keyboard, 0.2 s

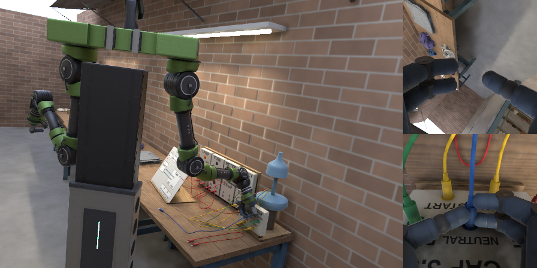R 348 713 1519, 14 99 9, -63 2 77, 2, tips 0 -9 126, 12 11 130, -12 10 131. L -794 390 1609, 4 66 75, -70 55 -45, 24, tips 0 21 130, 12 -20 131, -12 -20 130. Base. Camera 808, 2 19 98, 99 -13 0

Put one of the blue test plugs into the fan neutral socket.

R> x2
